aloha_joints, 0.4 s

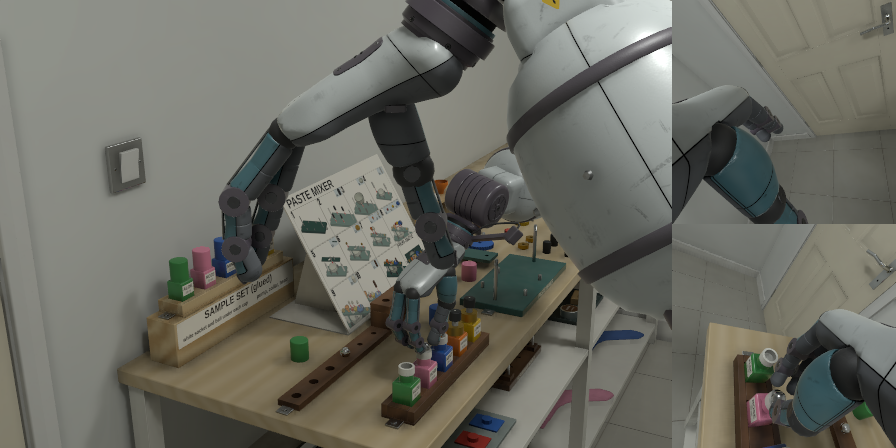R joints 78 80 -52 131 69 -56 21, 589 -291 108, 2 1 -100, 86 52 2, 16, tips 21 40 153, 34 76 155, 9 78 155. L joints 117 55 -35 99 70 -112 29, 698 397 518, 0 0 -100, -100 0 0, 119, tips 21 14 152, 30 -130 154, 6 -130 154. Torso joints 398. Base. Camera 681 991 733, 4 -95 -31, -100 -3 -3
[2.036, 0.959, -0.610, 1.726, 1.221, -1.952, 0.510, 1.00, 0.021, 0.014, 0.152, 0.030, -0.130, 0.154, 0.006, -0.130, 0.154, 1.361, 1.393, -0.908, 2.282, 1.211, -0.969, 0.371, 0.14, 0.021, 0.040, 0.153, 0.034, 0.076, 0.155, 0.009, 0.078, 0.155, 0.398, 0.000, 0.000, 0.000]

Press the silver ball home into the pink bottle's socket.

[2.036, 0.959, -0.610, 1.726, 1.221, -1.952, 0.510, 1.00, 0.021, 0.014, 0.152, 0.030, -0.130, 0.154, 0.006, -0.130, 0.154, 1.379, 1.377, -0.900, 2.276, 1.228, -1.013, 0.366, 0.02, 0.021, 0.046, 0.153, 0.034, 0.066, 0.154, 0.009, 0.068, 0.154, 0.398, 0.000, 0.000, 0.000]
